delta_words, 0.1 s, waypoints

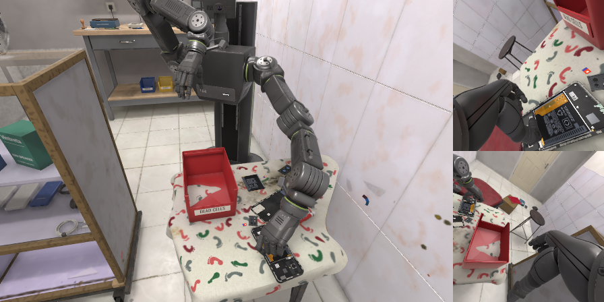R -105 248 717, 0 100 0, -39 0 -92, 81, tips 13 -10 103, 18 89 104, 3 90 105, -11 90 102, -24 88 86. L 121 525 332, 12 99 -9, 85 -5 52, 20, tips 13 -17 91, 14 -62 91, 5 -37 62, -8 -34 55, -18 -33 50. Camera 1127, 0 56 83, 100 0 0

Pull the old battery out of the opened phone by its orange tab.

R right 0 tipaway 0 L left 3 down 7 away 2 tipaway 0 open 1t500500500i500500500m500500501l500500500
